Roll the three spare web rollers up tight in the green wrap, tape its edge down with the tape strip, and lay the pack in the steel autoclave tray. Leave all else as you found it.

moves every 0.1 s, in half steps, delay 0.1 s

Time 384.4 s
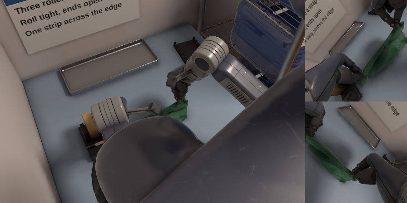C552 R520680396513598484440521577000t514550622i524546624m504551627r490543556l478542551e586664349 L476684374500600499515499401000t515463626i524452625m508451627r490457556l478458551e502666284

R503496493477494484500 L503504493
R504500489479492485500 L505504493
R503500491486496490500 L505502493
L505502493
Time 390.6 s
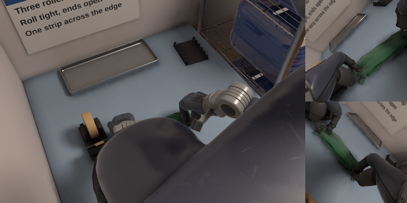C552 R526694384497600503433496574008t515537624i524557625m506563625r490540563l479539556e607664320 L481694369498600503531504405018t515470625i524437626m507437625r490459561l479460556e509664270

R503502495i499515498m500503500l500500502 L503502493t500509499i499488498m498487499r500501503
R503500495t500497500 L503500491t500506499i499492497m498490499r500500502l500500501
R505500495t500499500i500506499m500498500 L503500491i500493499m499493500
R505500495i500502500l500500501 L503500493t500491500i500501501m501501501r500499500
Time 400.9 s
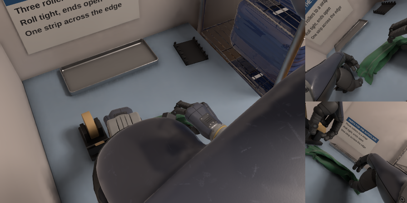C552 R519690383456574551453433557032t515524625i524570625m506570625r490540566l478539560e605651288 L481680364498600503528503404030t515476624i524431625m506431625r490460566l479461560e509664271

R501504506
R500502500
hold
Rt499499499
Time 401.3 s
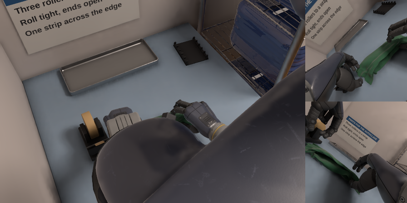C552 R519691385456574551453433557031t515524625i524570625m506570625r490540566l478539560e605652290 L481680364499600503528503404030t515476624i524431625m506431625r490460566l479461560e509664271

hold
hold
R502500500
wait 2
Rt500499501
R502500498
R506500489
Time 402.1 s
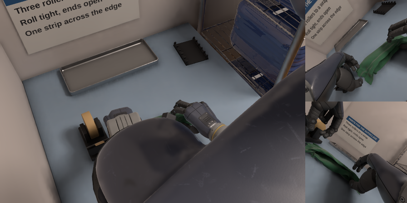C552 R519691385456574551453433557032t515524624i524570625m506570625r490540566l478539560e605652290 L481680364499600503528503404030t515476624i524431625m506431625r490460566l479461560e509664271

R509500482
R511500480
R511500480
R511498480t500497500
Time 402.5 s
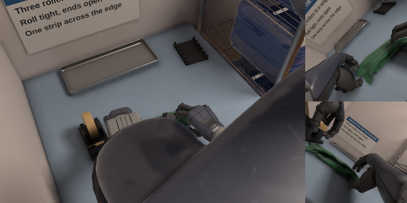C552 R521691381456574551453433557031t515525624i524570625m506570625r490540566l478539560e607650287 L481680364499600503528503404030t515476624i524431625m506431625r490460566l479461560e509664271

R511500482
R506500489
hold
hold
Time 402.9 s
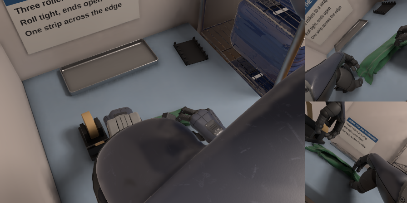C552 R522691378456574551453433557032t515524625i524570625m506570625r490540566l478539560e608648285 L481680364498600503528503404030t515476624i524431625m506431625r490460566l479461560e509664271

hold
hold
Rt501498501
R500502498
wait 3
Rt501497500
R502500498 L511500504504500501500t500498500
R503494495t501496500 L534504519511496502500t500494499i500502500m500502500r500500499l500500499
R505490493 L554506529515492504500t500498500i500501500m500501500r499500500l501500500
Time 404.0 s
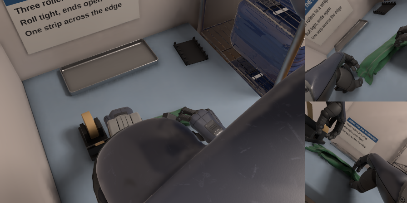C552 R522691378456574551453433557032t516524624i524570625m506570625r490540566l478539560e609647284 L483681365498600505529505404029t515475624i524431625m506431625r490460566l479461560e509664269

R505488493502500500500t500499500 L563506534515492506500t500501500
R505486495t499502500 L558508533515494506500r500500501
R505488493 L552508530515494504500
R505490493 L540514522513496502500
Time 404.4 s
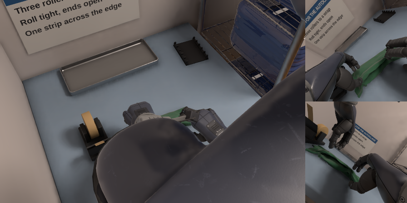C552 R523689377457574552452432556034t516521625i524570625m506570625r490540566l478539560e609646283 L494682372494599515533516407027t515474624i524432625m506432625r490460566l479461560e508664267

R503494495 L520520511
R503498495 L507524503
R503500495 L502526500
R503500495 L502522500
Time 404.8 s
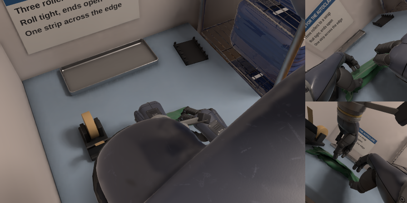C552 R524688376457574552452432556032t515523625i524570625m506570625r490540566l478539560e610644282 L499687375493598520535521409028t515475624i524432625m506432625r490460566l479461560e507663265

R503500495 L500510500
R501498496 L500502498
hold
hold
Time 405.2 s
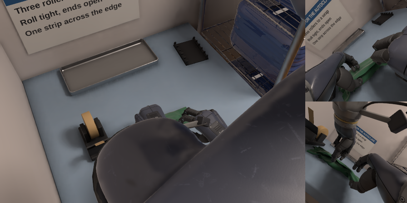C552 R524688375457574552452432556032t515523625i524570625m506570625r490540566l478539560e610644281 L499689375493598520535521409028t515475624i524432625m506432625r490460566l479461560e508663265

R502500500 Lt500498500i500502500m500502500
L500500502t500495500i500504500m500504500
L500500502498500500500i500504500m500504500
Lt500496500i500504500m500504500
Lt500496500i500504500m500504500
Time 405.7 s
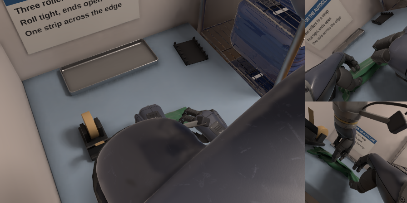C552 R524688375457574552452432556032t515523625i524570625m506570625r490540566l478539560e610644281 L499689375493598519535520408021t515471624i524435625m506435625r490460566l479461560e507663265

Li500505500m500504500
L502500500498500498500t500496500i500505500m500504500
Lt500496500i500505500m500504500
L500500500t500496500i500505500m500504500
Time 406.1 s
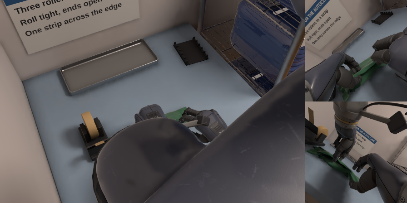C552 R524688375457574552452432556032t515523625i524570625m506570625r490540566l478539560e610644282 L499689375493598518535519408012t515467624i524440625m506440625r490460566l479461560e507663266

L500500500498498500500t500496500i500505500m500505500
Lt500496500i500505500m500505500
Lt500496500i500505500m500505500
Lt499496500i500506499m500505500
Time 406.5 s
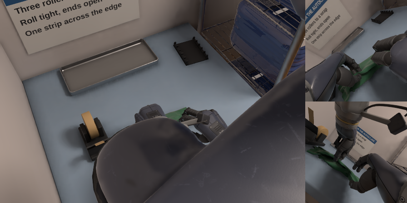C552 R524688375457574552452432556032t515523625i524570625m506570625r490540566l478539560e610644281 L499689376493598517535518408001t516462624i524446626m506446625r490460566l479461560e507664267

L500496500498500498500t500495500i500506499m500505500
L498486502487500494500t500493500m500506500
L497476505474500490500t500492499m500505499
L497472507468500489500t501490497i498504499m500505497r500500499l500500499
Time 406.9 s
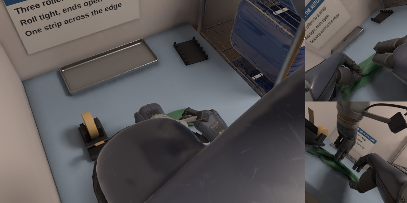C552 R524688375457574552452432556032t515523625i524570625m506570625r490540566l478539560e610644281 L499688376495599513536514408000t515462626i525450626m506449627r490460566l479461560e506665270

R500500500 L499472506470502489500t501482494i497508497m499510495r500500497l500500498
L500480502481502493500t502476491i496510496m498512493l500500497
Lr500500497
Lr500500497l501500497
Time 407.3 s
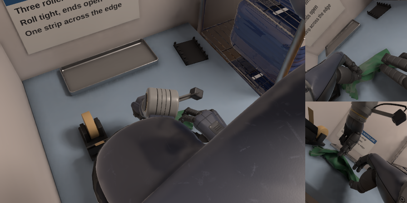C552 R524688375457574552452433556032t515523625i524570625m506570625r490540566l478539560e610644281 L499683376503600493535492407000t515461626i525452625m505450627r490460564l479461558e499666287

Lr500500497
Lr500500497l501499498
Lr500500497l500500498
Ll500500498
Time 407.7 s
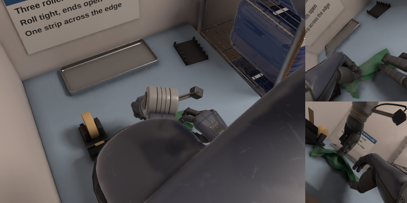C552 R524688375457574552452432556032t515523625i524570625m506570625r490540566l478539560e610644281 L499683376503600492535492407000t515460626i524451625m502452625r490460561l479460555e499666287

Lr500499497l500500498
Ll500499498
L500496500495500497500
L499490504485500494500r499499499l500499499
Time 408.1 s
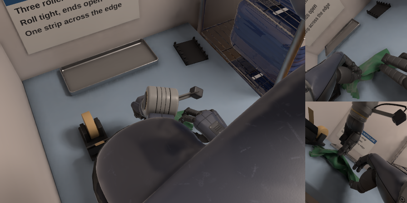C552 R524688375457574552452432556032t515523625i524570625m506570625r490540566l478539560e610644281 L499683376503600492535492407000t515460626i524451625m502452625r491459557l479460552e499666287

L497486507476500492500l500499499
L499482508474500490500r499498499
L499482508474500490500
L499482506472500491500
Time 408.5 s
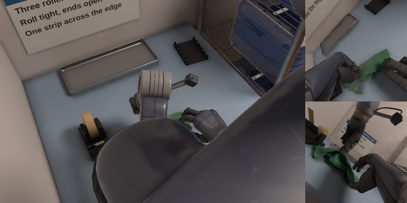C552 R524688375457574552452432556032t515523625i524570625m506570625r490540566l478539560e610644281 L499680377509597477534476409000t515460626i524451625m502453625r490458556l478459551e495665299

L499484504476500492500
L500490502
L500496500498500498500
L502498498
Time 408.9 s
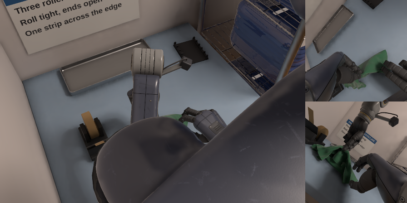C552 R524688375457574552452433556032t515523625i524570625m506570625r490540566l478539560e610644281 L499677378514592463533460414000t515460626i524451625m502453625r490457556l478459551e491662310

hold
hold
hold
hold
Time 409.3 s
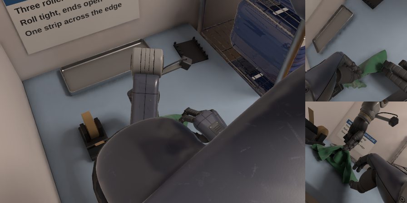C552 R524688375457574552452433556032t515523625i524570625m506570625r490540566l478539560e610644281 L499677378514592463532460414000t515460626i524451625m502453625r490457556l478459551e491662310

hold
hold
hold
hold
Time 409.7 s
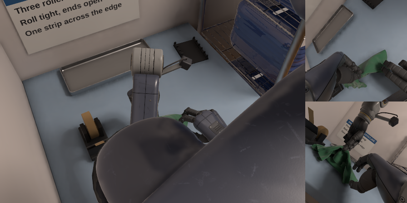C552 R524688375457574552452432556032t515523625i524570625m506570625r490540566l478539560e610644281 L499677378514592463532460414000t515460626i524451625m502453625r490457556l478459551e491662310

hold
hold
hold
hold
hold
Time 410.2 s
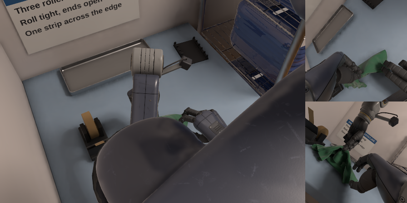C552 R524688375457574552452433556032t515523625i524570625m506570625r490540566l478539560e610644281 L499677378514592463533460414000t515460626i524451625m502453625r490457556l478459551e491662310

hold
hold
hold
hold
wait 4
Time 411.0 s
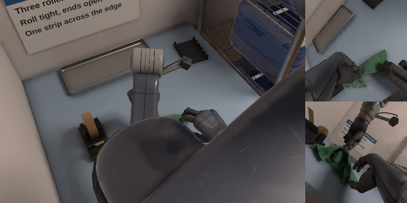C552 R524688375457574552452433556032t515523625i524570625m506570625r490540566l478539560e610644281 L499677378514592463533460414000t515460626i524451625m502453625r490457556l478459551e491662310

hold
hold
hold
hold
hold
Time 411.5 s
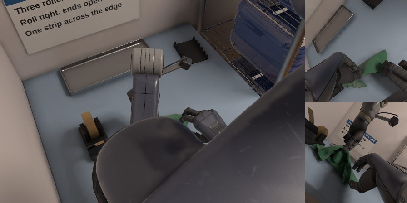C552 R524688375457574552452433556032t515523625i524570625m506570625r490540566l478539560e610644281 L499677378514592463533460414000t515460626i524451625m502453625r490457556l478459551e491662310

L505502491
L508508485
L509510482
L509510482
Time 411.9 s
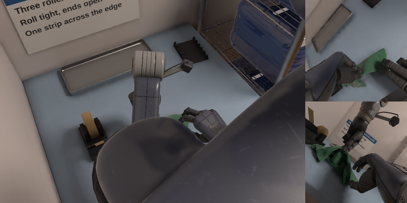C552 R524688375457574552452433556032t515523625i524570625m506570625r490540566l478539560e610644281 L500678376514592463532460414000t515460626i524451625m502453625r490457556l478459551e492662308

L509514484
L510514486
L510514486
L508514486
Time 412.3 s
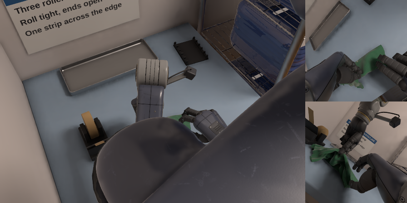C552 R524688375457574552452433556032t515523625i524570625m506570625r490540566l478539560e610644281 L502681373514592463533460414000t515460626i524451625m502453625r490457556l478459551e493664304

L504508489
hold
hold
hold
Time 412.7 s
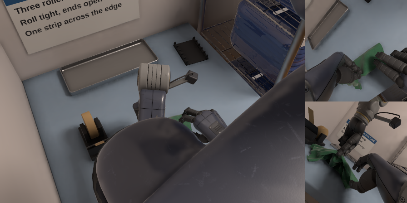C552 R524688375457574552452433556032t515523625i524570625m506570625r490540566l478539560e610644282 L502683371514592463532460414000t515460626i524451625m502453625r490457556l478459551e494664302

L503504495
L505510493
L505512493502500500500
L503510493504500501500
L501510496509500505500
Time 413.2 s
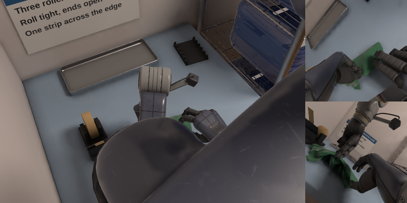C552 R524688375457574552452433556032t515523625i524570625m506570625r490540566l478539560e610644282 L503685371514592463532460414000t515460626i524451625m502453625r490457556l478459551e495665300

L500512498513500506500
L498510500515500506500
L500508500515500506500t502478492m503508496
L502506500t502486494i498504498m503502497r500501502l500501501
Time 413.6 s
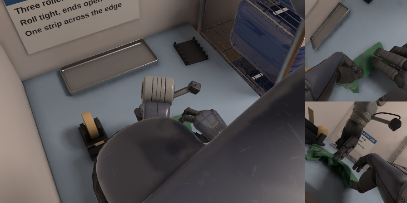C552 R524688375457574552452433556032t515523625i524570625m506570625r490540566l478539560e610644281 L502688371510596472534470411000t515460626i524451625m502453625r490457556l478459551e498666292

Lt501500497i500493500m503493499r500501503l501501503
Lt499510499i500486501m501485500r500502508l501502507
Lt499512499i499486499m501485500r500501505l500501505
Li499488500m501489501
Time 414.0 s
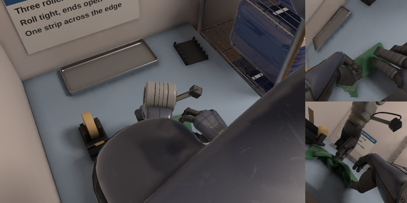C552 R524688375457574552452432556032t515523625i524570625m506570625r490540566l478539560e610644281 L502688371510596475534473410001t516461624i524445626m506445624r490459560l479460554e498666291

Lt500504500i499496499m500496500r500500502l500500502
hold
Li500501500m500501500r500500502
Lr500500502l501500501
hold
